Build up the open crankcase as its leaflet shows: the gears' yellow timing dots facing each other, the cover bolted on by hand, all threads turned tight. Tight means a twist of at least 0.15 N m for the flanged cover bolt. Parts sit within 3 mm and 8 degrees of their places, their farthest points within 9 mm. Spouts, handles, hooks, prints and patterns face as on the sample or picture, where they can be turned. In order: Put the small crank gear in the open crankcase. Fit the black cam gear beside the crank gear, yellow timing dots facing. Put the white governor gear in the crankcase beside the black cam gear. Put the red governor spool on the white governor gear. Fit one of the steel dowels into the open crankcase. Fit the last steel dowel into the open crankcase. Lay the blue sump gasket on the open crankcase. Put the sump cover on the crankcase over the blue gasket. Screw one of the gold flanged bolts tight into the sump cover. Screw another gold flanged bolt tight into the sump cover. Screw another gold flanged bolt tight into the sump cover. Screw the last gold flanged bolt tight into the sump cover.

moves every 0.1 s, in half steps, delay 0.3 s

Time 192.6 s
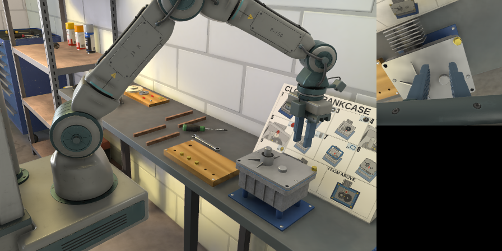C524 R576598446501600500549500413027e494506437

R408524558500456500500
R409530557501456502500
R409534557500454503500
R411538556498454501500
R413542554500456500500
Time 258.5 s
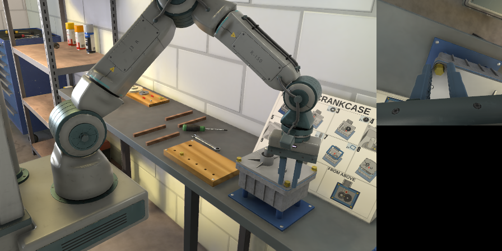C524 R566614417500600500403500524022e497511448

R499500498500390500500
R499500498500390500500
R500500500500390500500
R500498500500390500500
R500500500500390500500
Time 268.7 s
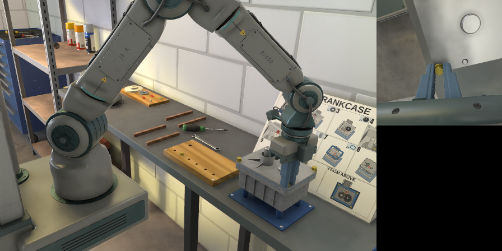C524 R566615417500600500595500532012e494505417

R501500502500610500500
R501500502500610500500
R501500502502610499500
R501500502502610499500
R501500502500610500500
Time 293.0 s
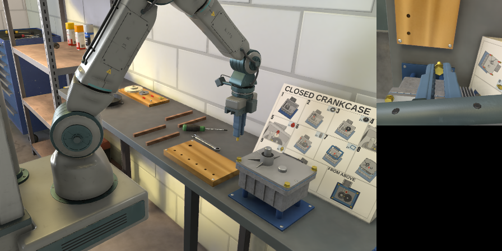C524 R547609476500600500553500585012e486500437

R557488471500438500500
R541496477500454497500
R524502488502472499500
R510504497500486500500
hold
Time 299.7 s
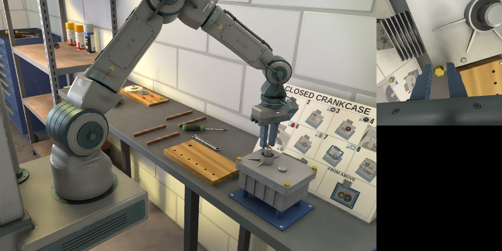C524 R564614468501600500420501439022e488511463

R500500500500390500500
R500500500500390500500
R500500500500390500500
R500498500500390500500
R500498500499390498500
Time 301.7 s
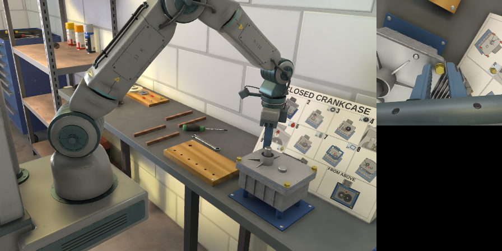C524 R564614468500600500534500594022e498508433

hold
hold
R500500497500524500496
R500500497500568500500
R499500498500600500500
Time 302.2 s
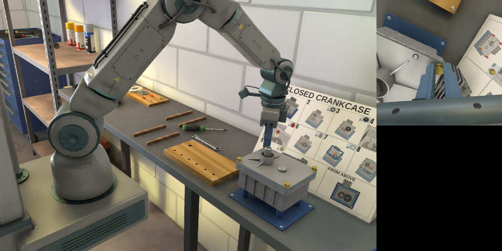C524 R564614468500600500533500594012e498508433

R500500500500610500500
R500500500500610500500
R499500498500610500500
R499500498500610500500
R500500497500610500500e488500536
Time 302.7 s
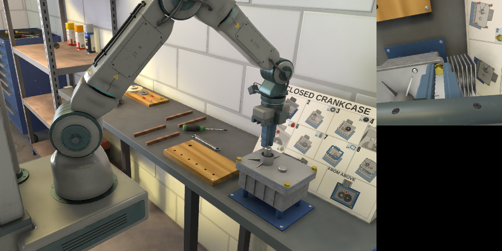C524 R564614468500600500592500540012e495507440

R500500497500610500500
R499500498500610500500
R499500498500610500500
R500500497500610500500
R500500497500610500500
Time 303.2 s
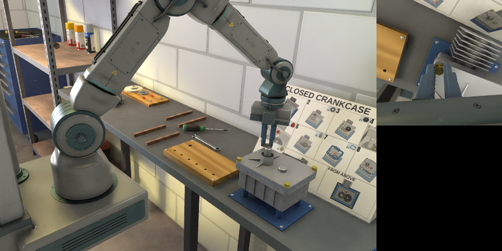C524 R564614468500600500588500453012e493507446

R500500497500610500500
R500500497500610500500
R500500497500610500500
R500500497500610500500
R500500497500612500500
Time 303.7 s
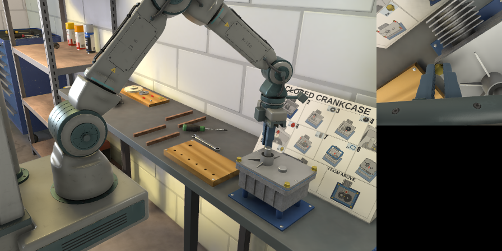C524 R564614468500600500497500400012e490509456

R500500497500612500500
R500500497500610500500
R500500497500610500500e489516540
R500500497500610500500
R500500497500610500500
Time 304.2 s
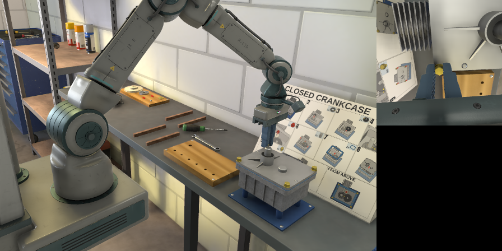C524 R564614468500600500414500449012e488511464

R500500497500610500500
R500500497500610500500
R500500497500610500500
R500500497500586500500
R500500497500542500500
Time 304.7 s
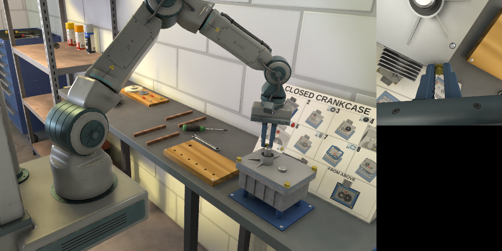C524 R564614468500600500411500546012e485516474

R500500497500512500500
hold
hold
R500500497500498500510
hold
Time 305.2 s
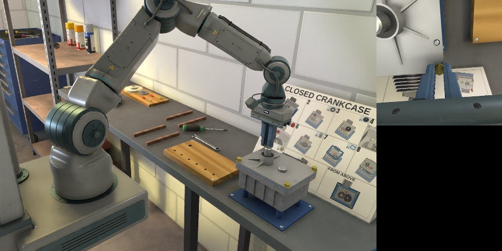C524 R564614468500600500436500577012e485519478

hold
hold
R498500501500476500500
R500500500500432500500
R500500500500402500500
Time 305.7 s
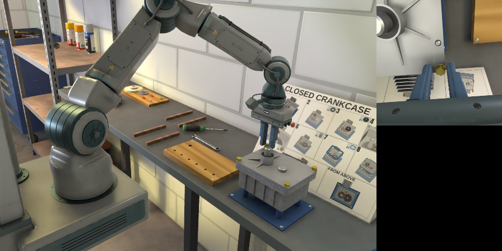C524 R564614468500600500436500576022e485519477

R500500500499392498500
R500500500499390498500
R500500500500390500500e509486470
R500498500500390500500
R500500500500390500500
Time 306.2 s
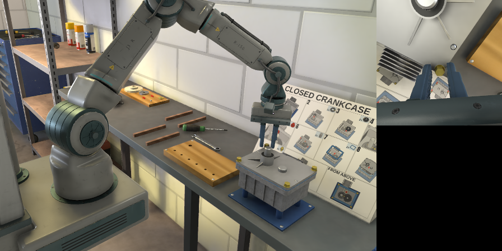C524 R564614468501600500400501505022e486514470

R500498500500390500500
R500500500498390501500
R500500500498390501500
R500500500500390500500
R502500499500390500500
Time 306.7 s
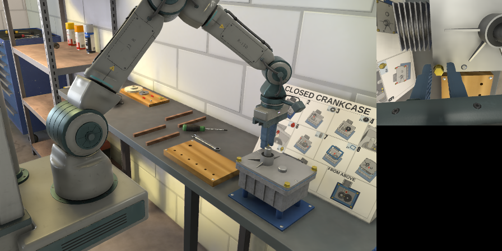C524 R564614468501600500442500418022e488510461

R500500500500390500500
R498500501500390500500
R500500500500390500500
R500498500500390500500
R500498500500390500500
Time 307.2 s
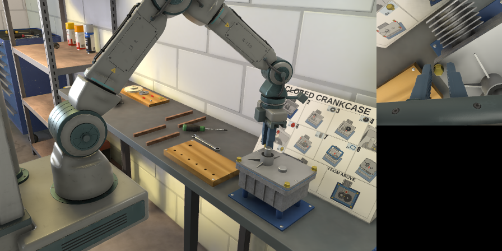C524 R564614468501600500538500408022e491508452

R500500500500390500500
R499500498500390500500
R500500500500390500500e508500478
R500500500500390500500
R500500500499390498500
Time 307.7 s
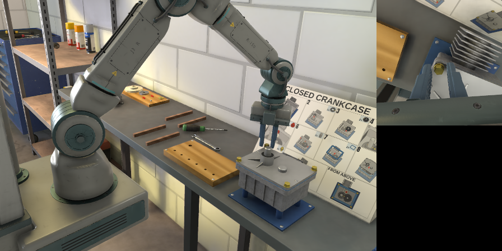C524 R564614468501600500599500483022e494507444

R500500500499390498500
R500500500500390500500
R500500500498390501500
R502500499500414500500
R500500500500458500500
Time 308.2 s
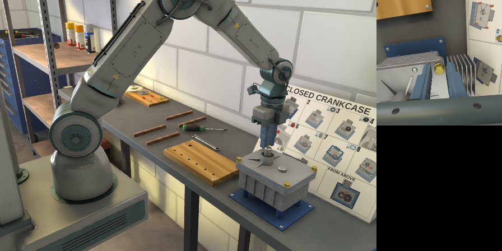C524 R564614468501600500567499574022e496507437

hold
R498500501500500500500
R500500500500500500487
hold
hold
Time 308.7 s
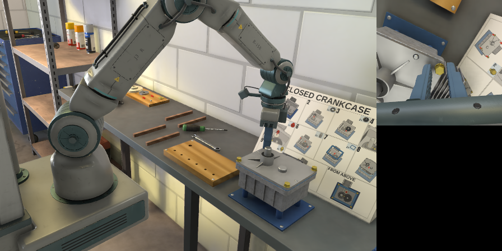C524 R564614468500600500534500594022e498508434

hold
R499500498500524500496
R499500498500568500500
R499500498500600500500
R499500498500610500500
R499500498500610500500
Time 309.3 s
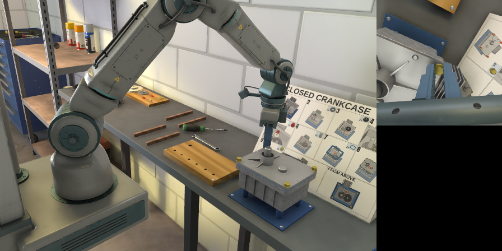C524 R564614468500600500545500589012e497508435

R499500498500610500500
R499500498500610500500
R499500498500610500500
R499500498500610500500
R500500497500610500500
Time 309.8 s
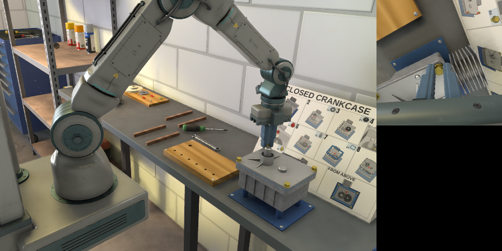C524 R564614468500600500599500511012e494507443

R500500497500610500500
R500500497500610500500
R500500497500610500500e487504537
R500500497500610500500
R502500499500610500500
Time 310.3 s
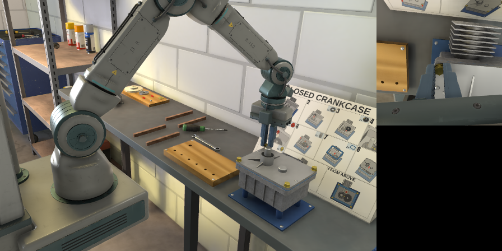C524 R564614468500600500562500422012e492508450

R500500497500610500500
R500500497500610500500
R500500497500610500500
R500500497500610500500
R500500497500610500500
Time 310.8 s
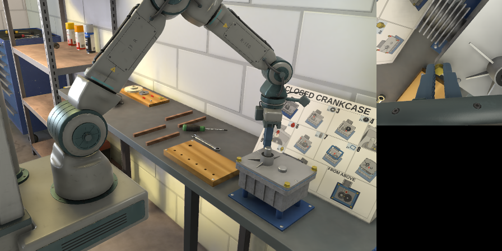C524 R564614468500600500467500405012e489510459

R500500497500610500500
R500500497500610500500
R500500497500610500500
R500500497500610500500
R500500497500610500500e490524542
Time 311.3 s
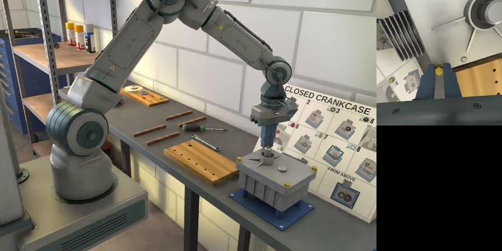C524 R564614468500600500403500477012e487513468

R500500497500610500500
R500500497500586500500
R500500497500544500500
hold
hold
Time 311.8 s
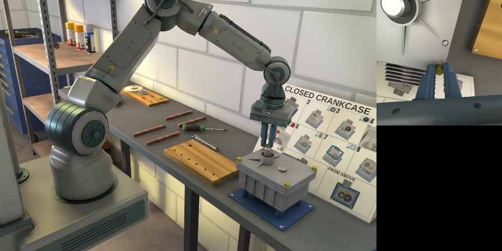C524 R564614468501600500427500569012e485519477

R500500497500500500510
hold
hold
hold
R498500501500490500500
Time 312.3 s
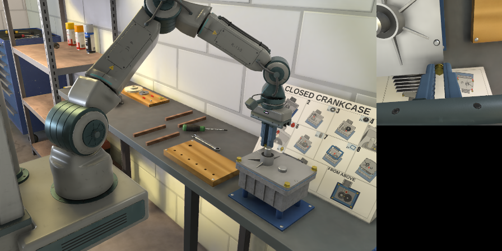C524 R564614468501600500436500577022e485519478

R498500501500454500500
R500500500498414501500
R502500499500394500500
R500500500500390500500
R500498500500390500500
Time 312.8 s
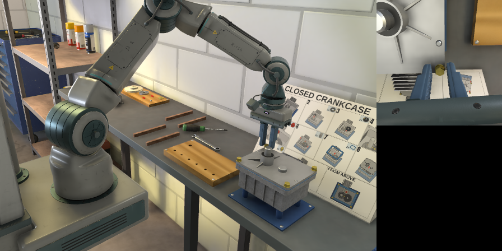C524 R564614468501600500421500561022e485517475

R500500500500390500500
R500500500500390500500
R500500500500390500500
R500498500500390500500
R500500500500390500500
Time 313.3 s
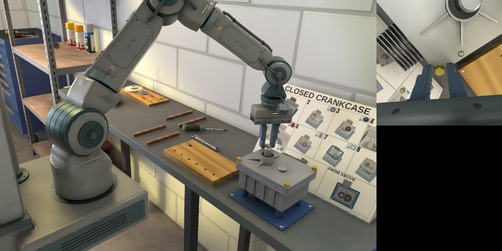C524 R564615468500600500406500466022e488512465

R500500500500390500500e507492474
R500500500500390500500
R500498500500390500500
R499498498500390500500
R499500498500390500500
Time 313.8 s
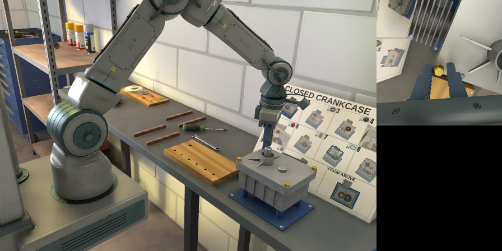C524 R564615468500600500479500402022e490509457

R500500500500390500500
R501500502500390500500
R500500500500392500500
R500500500500392500500
R500500500500390500500
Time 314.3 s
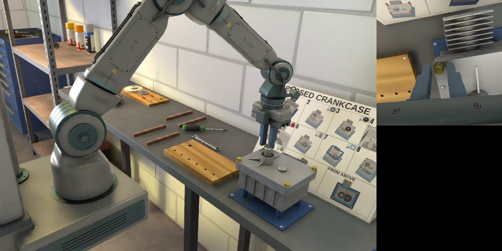C524 R564614468500600500572500430022e492507448

R500500500500390500500
R500500500500390500500
R500500500500390500500
R500500500500390500500
R500500500500390500500
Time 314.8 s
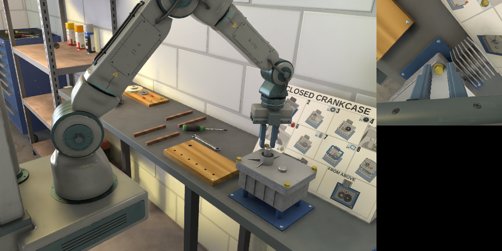C524 R564614468500600500597500523022e495507440

R499500498500398500500
R500500500500434500500
R500500500
hold
R500500500502500499487
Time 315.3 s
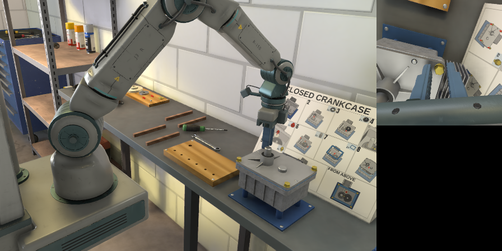C524 R564614468500600500538500593022e498508433

hold
hold
hold
R499500498500508500500
R499500498500546500496
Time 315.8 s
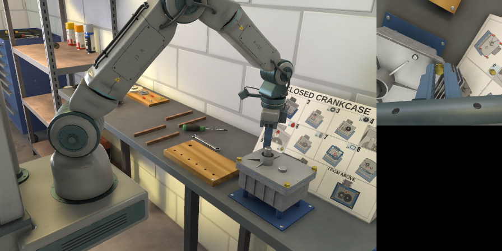C524 R564614468501600500533499594012e498508433

R499500498500586500500e487496531
R499500498500606500500
R499500498500610500500
R499500498500610500500
R500500500500610500500
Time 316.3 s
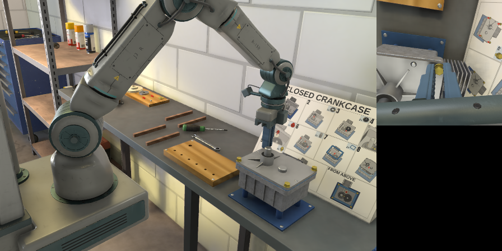C524 R564614468501600500575499566012e496507438

R500500500500612500500
R500500500500612500500
R500500500500610500500
R500500500500610500500
R502500499500610500500
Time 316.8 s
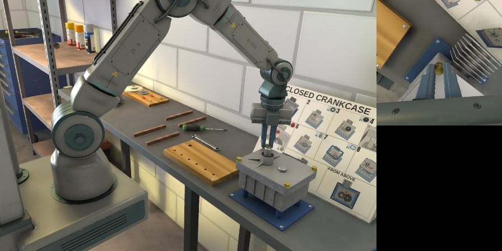C524 R564614468501600500596499471012e493507446

R502500499502610499500
R502500499502610499500
R502500499502610499500
R502500499500610500500
R502500499500610500500
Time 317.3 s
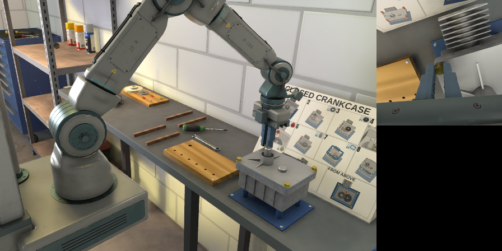C524 R564615468500600500526500404012e491508453

R502500499500610500500
R500500497500610500500e488512539
R500500497500610500500
R500500497500610500500
R500500497500610500500
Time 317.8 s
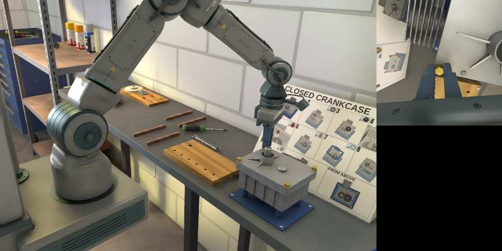C524 R564615468500600500433500426012e488511462

R500500497500610500500
R500500497500610500500
R500500497500610500500
R500500497500610500500
R500500497500602500500
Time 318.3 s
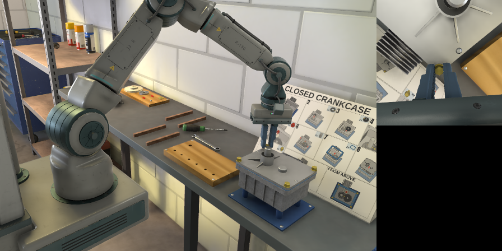C524 R564615468500600500402500517012e486515471

R500500497500566500500
hold
hold
hold
R500500497499500498510
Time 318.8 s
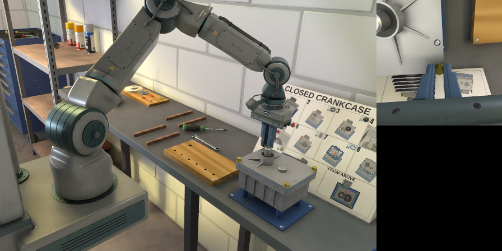C524 R564615468500600500436500577012e485519477

hold
R499500498500498500500
hold
R500500500500476500500
R500500500500434500500
R500500500500402500500e507482474
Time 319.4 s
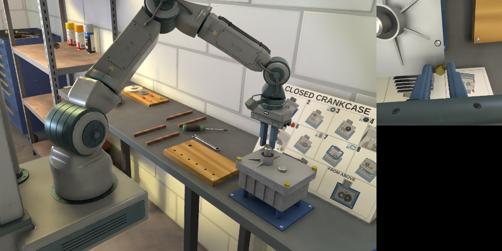C524 R564615468501600500436500576022e485519477

R500500500500390500500
R500500500500388500500
R500498500500390500500
R500498500500390500500
R498500501500390500500
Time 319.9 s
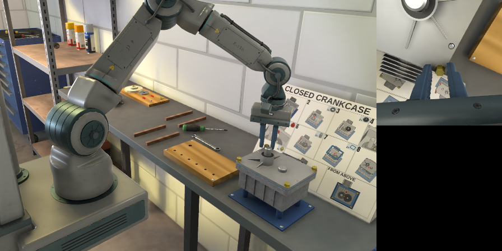C524 R564615468501600500401501515022e486514470

R500500500499390498500
R500500497500390500500
R500498500500390500500
R500500500500390500500
R500500500500390500500
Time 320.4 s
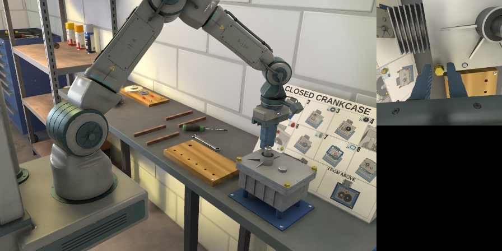C524 R564615468501600500434501424022e489510461

R500500500500390500500
R500500500500390500500
R500500500499390498500
R500498500499390498500e506496476
R500498500498390501500
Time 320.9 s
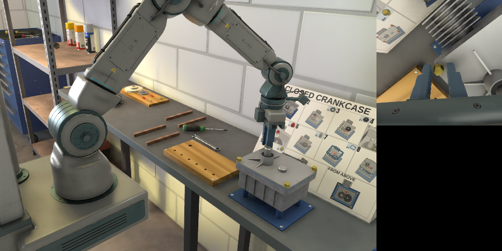C524 R564615468500600501529500404022e492508452

R500500500498390501500
R500502500500392500500
R499500498500392500500
R499500498500390500500
R500500500500390500500
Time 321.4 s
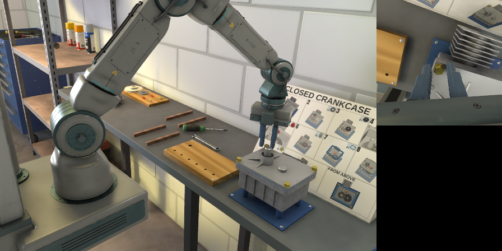C524 R564615468501600500596499473022e494507445

R500500500500390500500
R500500500500390500500
R500500500500390500500
R500500500500414500500
R500500500500456500500
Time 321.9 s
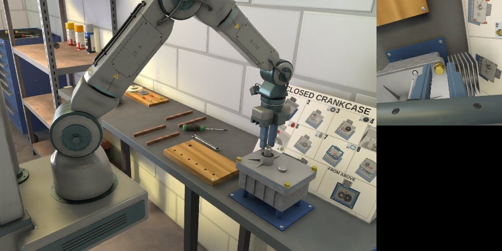C524 R564615468501600500574499567022e497508436

hold
hold
R500498500500502500487
hold
hold
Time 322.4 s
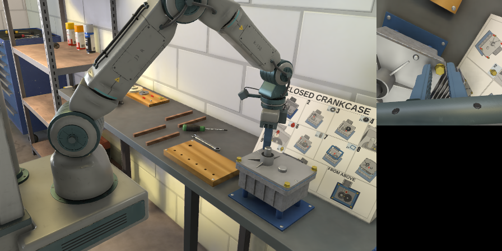C524 R564615468500600500533500594022e498508433

hold
R499500498500524500496
R499500498500566500500
R499500498500598500500
R499500498500610500500
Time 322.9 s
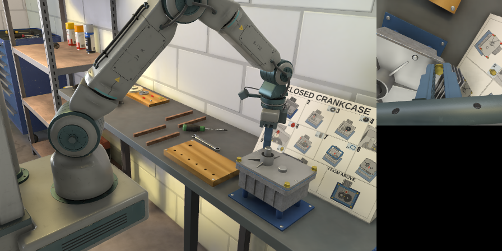C524 R564615468501600500539500592012e498508434

R499500498500612500500e487498537
R500500500500610500500
R500500500500610500500
R500500500500610500500
R500500500500610500500
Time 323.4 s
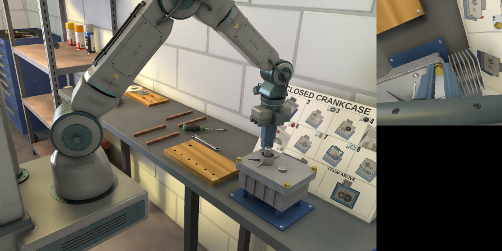C524 R564615468500600500598500521012e495507442

R500500500500610500500
R502500499500610500500
R502500499500610500500
R502500499500610500500
R502500499500610500500
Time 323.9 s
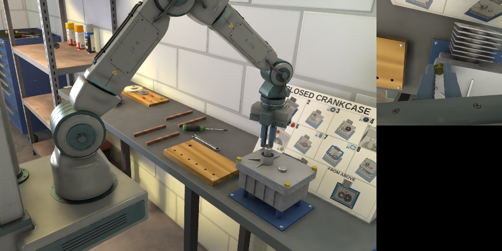C524 R564615468500600500570500428012e492508450

R502500499500610500500
R502500499500610500500
R502500499500610500500
R500500497500610500500
R500500497500610500500e488512539
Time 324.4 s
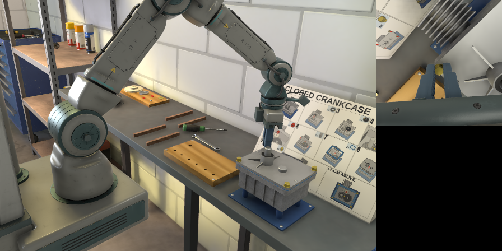C524 R564615468500600500477500403012e490509458

R500500497500610500500
R500500497500610500500
R500500497500610500500
R500500497500610500500
R500500497500610500500
